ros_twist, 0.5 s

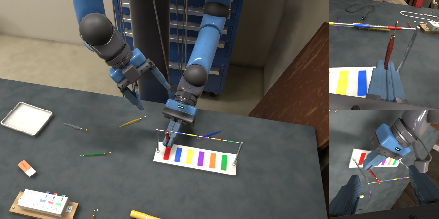R 439 -54 990, 29 54 -79, -27 84 47, 80. L 513 -21 860, 79 -50 -37, -54 -84 -1, 4. Base. Camera 971 -100 1575, -63 9 -77, 15 99 0

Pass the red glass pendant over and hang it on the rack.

right_twist: {linear: {x: 0.000, y: 0.000, z: 0.000}, angular: {x: 0.00, y: 0.00, z: 0.00}}
right_gripper: {position: 0.080}
left_twist: {linear: {x: 0.002, y: 0.000, z: -0.011}, angular: {x: 0.00, y: 0.00, z: 0.00}}
left_gripper: {position: 0.006}
cmd_vel: {linear: {x: 0.000, y: 0.000}, angular: {z: 0.000}}
